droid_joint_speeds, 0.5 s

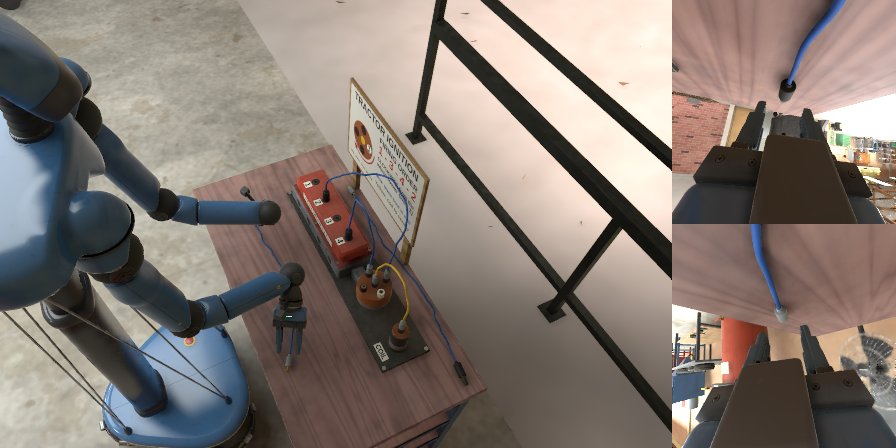R joints -7 5 80 -37 -111 -59, 381 -304 858, -35 -61 -71, 87 -49 0, 45. L joints -20 13 70 -39 -106 -62, 452 223 859, -13 69 -71, -98 -18 0, 50. Torso joints 775. Base. Camera 226 -909 2319, 26 53 -81, 90 -43 1

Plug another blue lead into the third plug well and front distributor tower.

[0.08, -0.01, -0.17, 0.01, 0.19, 0.06, 0.65, 0.06, 0.00, -0.20, 0.00, 0.20, 0.09, 0.60, 0.000, 0.000, 0.000, 0.000]
